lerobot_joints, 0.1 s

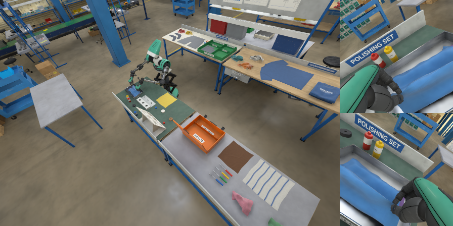R joints 60 30 -43 96 37 -76 42, 625 -96 82, 3 18 -98, 100 7 5, 0, tips 15 46 123, 16 61 125, 7 45 63, -10 43 56, -22 42 51. L joints 60 28 -41 93 37 -76 39, 637 102 85, 3 -18 -98, -100 7 -5, 0, tips 15 -39 125, 17 -53 126, 6 -45 63, -10 -43 56, -22 -42 51. Torso joints 198. Base. Camera 1298 1946 1656, -35 -53 -78, -74 66 -12
{"right_j1.pos": 59.8, "right_j2.pos": 29.8, "right_j3.pos": -43.1, "right_j4.pos": 95.5, "right_j5.pos": 36.7, "right_j6.pos": -76.0, "right_j7.pos": 41.5, "right_grip.pos": 0, "right_thumb_x.pos": 15.3, "right_thumb_y.pos": 46.0, "right_thumb_z.pos": 123.2, "right_index_x.pos": 16.1, "right_index_y.pos": 60.7, "right_index_z.pos": 124.7, "right_middle_x.pos": 6.6, "right_middle_y.pos": 45.0, "right_middle_z.pos": 62.6, "right_ring_x.pos": -10.4, "right_ring_y.pos": 43.2, "right_ring_z.pos": 55.6, "right_little_x.pos": -21.8, "right_little_y.pos": 41.6, "right_little_z.pos": 50.6, "left_j1.pos": 60.0, "left_j2.pos": 28.4, "left_j3.pos": -41.1, "left_j4.pos": 92.8, "left_j5.pos": 36.8, "left_j6.pos": -75.8, "left_j7.pos": 38.5, "left_grip.pos": 0, "left_thumb_x.pos": 15.0, "left_thumb_y.pos": -39.1, "left_thumb_z.pos": 124.9, "left_index_x.pos": 17.0, "left_index_y.pos": -53.5, "left_index_z.pos": 125.8, "left_middle_x.pos": 6.4, "left_middle_y.pos": -44.7, "left_middle_z.pos": 62.9, "left_ring_x.pos": -10.4, "left_ring_y.pos": -43.0, "left_ring_z.pos": 55.5, "left_little_x.pos": -22.1, "left_little_y.pos": -41.9, "left_little_z.pos": 50.7, "t1.pos": 198.0, "forward.pos": 0.0, "left.pos": 0.0, "turn_left.pos": 0.0}

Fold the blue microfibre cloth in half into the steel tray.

{"right_j1.pos": 61.3, "right_j2.pos": 28.0, "right_j3.pos": -43.9, "right_j4.pos": 90.5, "right_j5.pos": 37.1, "right_j6.pos": -74.1, "right_j7.pos": 39.8, "right_grip.pos": 0, "right_thumb_x.pos": 16.1, "right_thumb_y.pos": 51.6, "right_thumb_z.pos": 121.2, "right_index_x.pos": 17.0, "right_index_y.pos": 54.5, "right_index_z.pos": 122.8, "right_middle_x.pos": 6.6, "right_middle_y.pos": 44.3, "right_middle_z.pos": 62.9, "right_ring_x.pos": -10.6, "right_ring_y.pos": 43.6, "right_ring_z.pos": 55.3, "right_little_x.pos": -21.1, "right_little_y.pos": 40.8, "right_little_z.pos": 51.2, "left_j1.pos": 61.2, "left_j2.pos": 26.5, "left_j3.pos": -41.6, "left_j4.pos": 87.8, "left_j5.pos": 36.6, "left_j6.pos": -73.5, "left_j7.pos": 36.6, "left_grip.pos": 0, "left_thumb_x.pos": 15.6, "left_thumb_y.pos": -50.6, "left_thumb_z.pos": 120.8, "left_index_x.pos": 18.3, "left_index_y.pos": -44.2, "left_index_z.pos": 122.6, "left_middle_x.pos": 6.3, "left_middle_y.pos": -44.8, "left_middle_z.pos": 62.5, "left_ring_x.pos": -10.5, "left_ring_y.pos": -43.2, "left_ring_z.pos": 55.1, "left_little_x.pos": -21.6, "left_little_y.pos": -41.6, "left_little_z.pos": 51.2, "t1.pos": 198.2, "forward.pos": 0.0, "left.pos": -0.1, "turn_left.pos": 0.0}
